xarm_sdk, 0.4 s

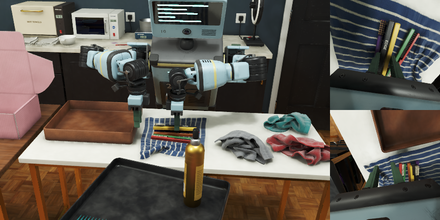R 584 -165 904, 1 1 -100, -100 0 -1, 31. L 484 -20 843, 0 1 -100, 100 3 1, 27. Base. Camera 1674 38 1477, -90 -8 -43, -9 100 1
right.set_servo_cartesian([584.2, -165.4, 904.0, -179.3, 0.4, -90.0])
right.set_gripper_position(239)
left.set_servo_cartesian([484.4, -20.5, 843.1, 179.7, -0.4, 91.8])
left.set_gripper_position(206)
base.move(0.0, 0.0, 0.0)

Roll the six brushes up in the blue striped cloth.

right.set_servo_cartesian([584.3, -165.3, 903.7, -179.3, 0.3, -89.9])
left.set_servo_cartesian([483.9, -20.4, 836.2, 179.8, -0.4, 91.8])
left.set_gripper_position(189)
